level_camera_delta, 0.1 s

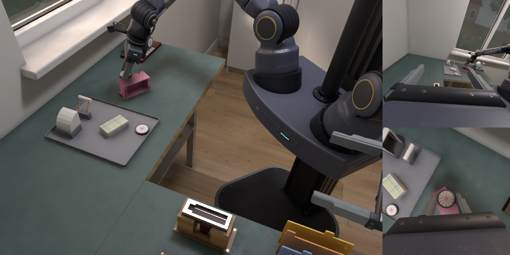R -221 628 947, -37 92 -7, -19 0 98, 47. L 224 365 303, -87 7 48, 47 -15 87, 110. Camera 724, 2 69 73, 100 -3 0

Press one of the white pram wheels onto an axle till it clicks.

R493503498500500499490 L500500500500500500500
